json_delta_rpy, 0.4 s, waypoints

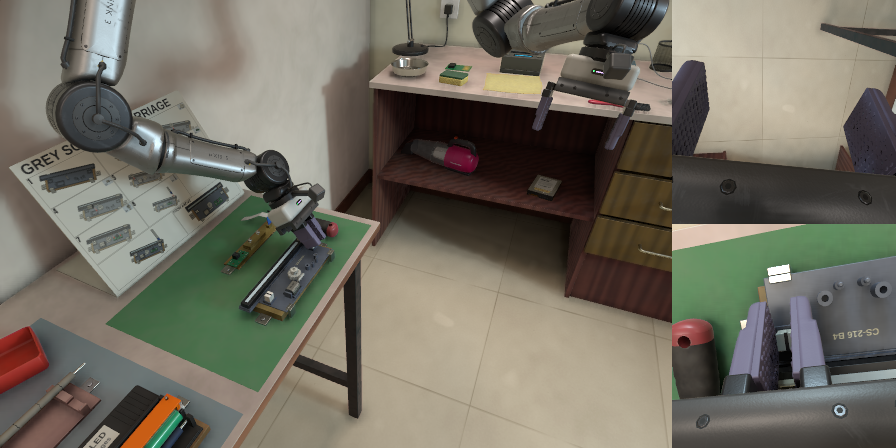R 203 -104 45, 49 29 -82, 51 -86 0, 13. L 524 195 322, 6 -33 -94, -91 -40 8, 94. Base. Camera 847 -447 621, -68 42 -60, 55 83 -4

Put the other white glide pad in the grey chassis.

{"right": {"position": {"x": -0.1, "y": 0.0, "z": -1.0}, "grip": 0.25}, "left": {"position": {"x": -0.1, "y": 0.1, "z": 0.7}}}
